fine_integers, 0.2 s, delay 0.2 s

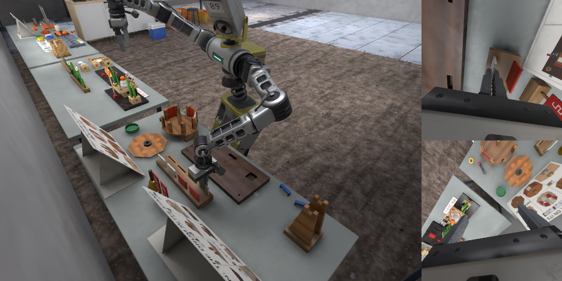R 510 -210 472, 0 0 -100, 34 94 0, 110. L 396 440 69, 1 0 -100, 97 25 1, 4. Base. Camera 623 1008 800, -33 -70 -63, -90 43 -1
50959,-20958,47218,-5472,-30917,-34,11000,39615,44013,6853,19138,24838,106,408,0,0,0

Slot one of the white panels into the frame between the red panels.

50964,-20963,47216,-5473,-30916,-36,11000,39627,43926,8754,19137,24838,98,35,-1,-3,-1
